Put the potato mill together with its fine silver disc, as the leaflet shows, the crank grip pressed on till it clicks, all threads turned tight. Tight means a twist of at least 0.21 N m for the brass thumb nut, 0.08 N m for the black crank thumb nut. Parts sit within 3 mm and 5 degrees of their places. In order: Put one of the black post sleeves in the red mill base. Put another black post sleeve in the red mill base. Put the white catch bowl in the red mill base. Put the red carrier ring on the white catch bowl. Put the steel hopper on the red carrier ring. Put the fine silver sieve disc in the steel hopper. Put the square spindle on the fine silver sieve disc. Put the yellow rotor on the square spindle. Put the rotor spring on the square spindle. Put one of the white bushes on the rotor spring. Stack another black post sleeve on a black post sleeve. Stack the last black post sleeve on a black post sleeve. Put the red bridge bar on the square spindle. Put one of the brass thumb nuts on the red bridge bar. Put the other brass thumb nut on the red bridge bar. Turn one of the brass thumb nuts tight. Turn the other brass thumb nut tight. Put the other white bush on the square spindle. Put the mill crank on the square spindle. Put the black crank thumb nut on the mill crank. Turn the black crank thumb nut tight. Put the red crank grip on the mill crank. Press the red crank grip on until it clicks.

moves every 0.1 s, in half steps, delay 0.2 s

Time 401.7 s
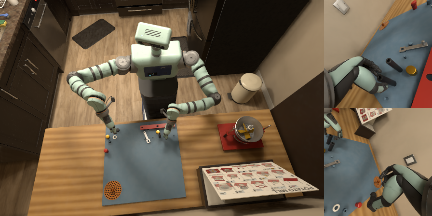C565 R428729326486599496551503414028t513512590i513567592m505536562e370709395 L506781334500600500529500596030t513482604i517439605m504439605e582746383

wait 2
Lt500495500i500505500m500504500
hold
Li500505500m500504500
Lt500496500i500506500m500505500
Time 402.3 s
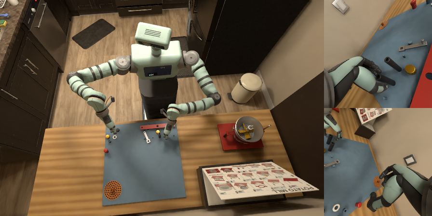C565 R427729326486599496551503414028t513512590i513567592m505536562e370709395 L506781334500600500529500596026t513480604i517442605m504441605e582746383

Lt500497500i500505500
Lt500497500i500506500m500505500
Lt500497500i500506500m500505500
Lt500501500i500501500m500505500
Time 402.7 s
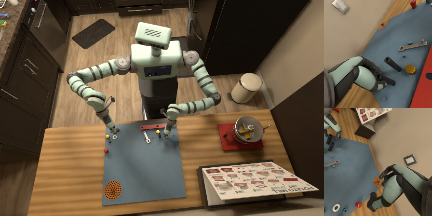C565 R428729326486599496551503414028t513512590i513567592m505536562e370709395 L506781334500600500529500596016t513476604i517448606m504446605e582746383

Lm500505500
Lm500505500
Lt500497500i500504499m500500499
Lt500491498i500507498m500500499
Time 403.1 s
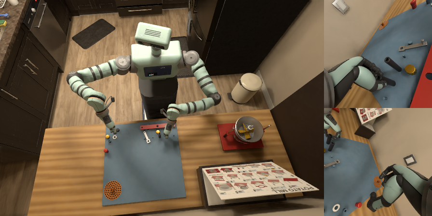C565 R427729326486599496551503414028t513512590i513567592m505536562e370709395 L506781334500600500529500596014t513477605i518450606m504452605e582746383

Lt500492498i500505498m500499499
Lt500492498i500505499m500501500
L500488502t501492498i499505498m500502499
L500470502i499506498m500503499
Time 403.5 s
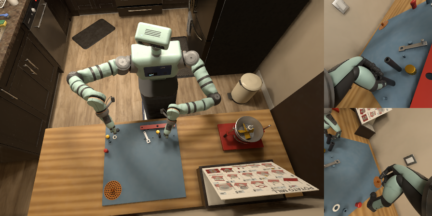C565 R428730326486599496551503414028t513512590i513567592m505536562e370709395 L506781334500600500529500596011t513475604i518451605m503451605e582746383

L510454502t501492498i499507498m500504499
L522444503
L546442501500498500500m500503499
L576448502
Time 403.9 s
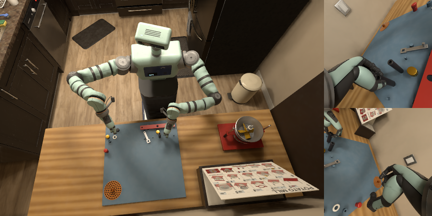C565 R427730326487599496551503414028t513512590i513567592m505536562e370709395 L507775334500600500529500596010t513475604i517451606m503452605e584741382

L594452502500496500500e563482540
L598454503t501489497i500508497e563482546
L596456500500498500500t501488497m501503498
L596454502500496500500
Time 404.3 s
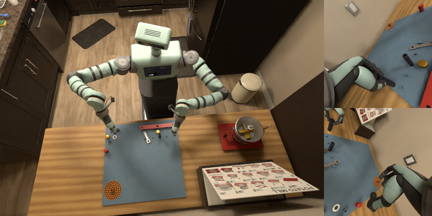C565 R428729326487599496551503414028t513512590i513567592m505536562e370709395 L523764334500600500527500596010t513475604i517452606m503452605e597735391

L596454502i499508497
L594454500500496500500
L596454500
L596454500
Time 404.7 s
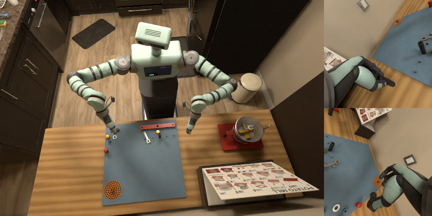C565 R428729326487599496551503414028t513512590i513567592m505536562e370709395 L544754334500600500525500597010t513474604i518452606m504452605e609729403

L596456502500496498500
L594454502
L594454502500496500500
L594454500
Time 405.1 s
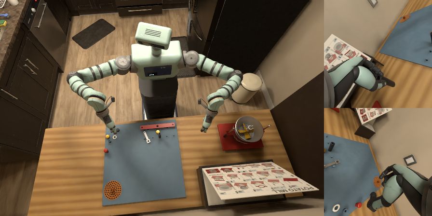C565 R428729326486599496551503414028t513512590i513567592m505536562e370709395 L566745334500600500523500597010t513474604i518452606m504452605e615723413

L594454500500496498500
L594454502500496498500
L594456502
L592456500500496500500
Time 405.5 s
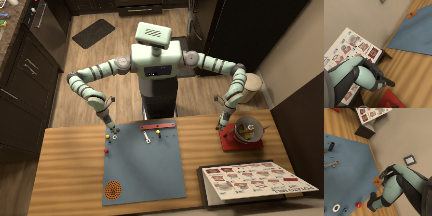C565 R428729326486599496551503414028t513512590i513567592m505536562e370709395 L587735333500600500520500598010t513474604i518452606m504452605e618719420

L576468502
L550490503
L526504503
Lt501490497i500507497m500503499
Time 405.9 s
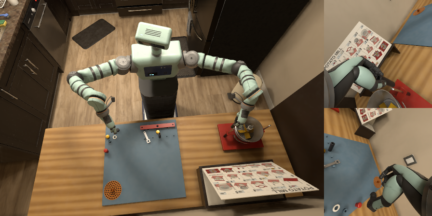C565 R428729326486599496551503414028t513512590i513567592m505536562e370709395 L605728334499600500519500598010t513474604i518452606m504452605e618717421

L500498502t501492498i500506498
hold
Lm500502499
hold
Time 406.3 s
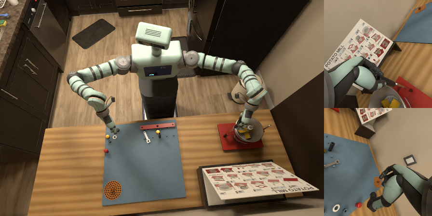C565 R428729326486599496551503414028t513512590i513567592m505536562e370709395 L608729333500600500519500598010t513475604i518452606m504452605e618717421

hold
L496496502
hold
L496498504
L498498504
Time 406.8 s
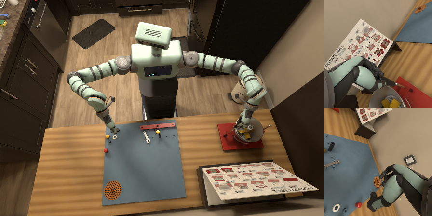C565 R428729326486599496551503414028t513512590i513567592m505536562e370709395 L607729333500600500518500598010t513475604i518452606m503451605e618717421

hold
hold
L498504500
L496510500
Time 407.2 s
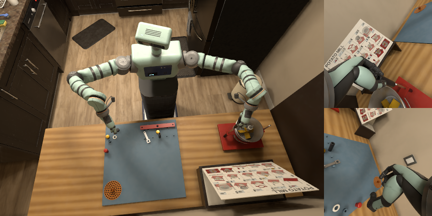C565 R428729326486599496551503414028t513512590i513567592m505536562e370709395 L607729334500600500518500598010t513475604i518452606m503451605e618717421

L496510500
L498506502
L498506502
L500506502
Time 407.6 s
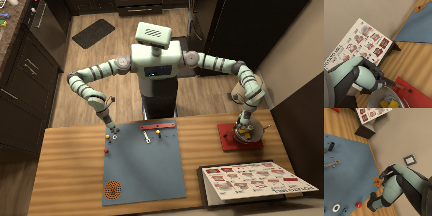C565 R428729326486599496551503414028t513512590i513567592m505536562e370709395 L607732333500600500518500598010t513475604i518452606m503451605e618718422

L500506504
L498504504
L498502502
hold
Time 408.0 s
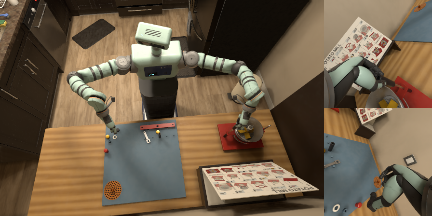C565 R428729326486599496551503414028t513512590i513567592m505536562e370709395 L607734333500600500518500598010t513475604i518452606m503451605e619719422

hold
hold
L500502502
L500510502
L500524502
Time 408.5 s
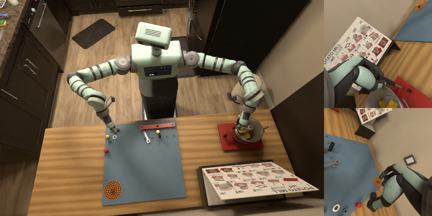C565 R428729326486599496551503414028t513512590i513567592m505536562e370709395 L607734333500600500519500598010t513475604i518452606m503451605e619719422

L502536502e504524506
L502546502
L500554502
L500558502t502492497i499507497
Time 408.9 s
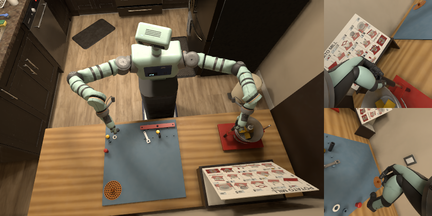C565 R428730326486599496551503414028t513512590i513567592m505536562e370709395 L607743333500600500518500598010t513475604i518452606m503451605e620723424

L500558504
L498542504
L498524504
L498508502
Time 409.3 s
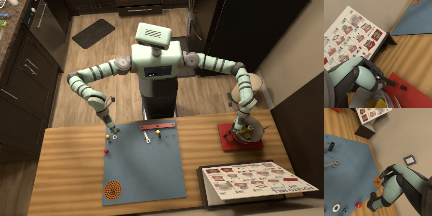C565 R428729326486599496551503414028t513512590i513567592m505536562e370709395 L607755333500600500518500598010t514474604i518452605m503451605e621727426

L498500502
hold
hold
Lt500496499i499504499m500501500
Lt500501500i500501500m500501500
